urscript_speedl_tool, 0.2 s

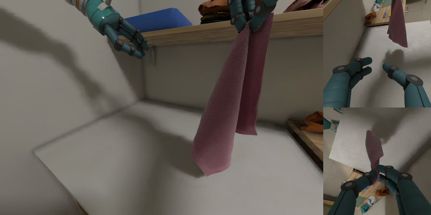R 156 -62 229, 19 98 10, -11 -8 99, 0, tips 0 -7 147, 12 7 147, -12 6 148. L -66 -23 359, 74 67 4, -27 36 -90, 22, tips 0 20 146, 12 -19 146, -12 -19 147. Base. Head 26 24. Camera 1075, 0 41 91, 100 0 0

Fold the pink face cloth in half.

speedl(in_tool([0.005, 0.002, 0.000, -0.06, 0.02, -0.31]), a=5) # right
rq_move(254) # right
set_thumb([0.000, 0.000, 0.000]) # right
set_index([0.000, 0.000, 0.000]) # right
set_middle([0.000, 0.000, 0.000]) # right
speedl(in_tool([-0.025, 0.023, 0.030, -0.04, 0.10, -0.03]), a=5) # left
rq_move(211) # left
set_thumb([0.000, 0.000, 0.000]) # left
set_index([0.000, 0.000, 0.000]) # left
set_middle([0.000, 0.000, 0.000]) # left
set_base([0.000, 0.000, 0.00])
set_head([0.00, 0.00])
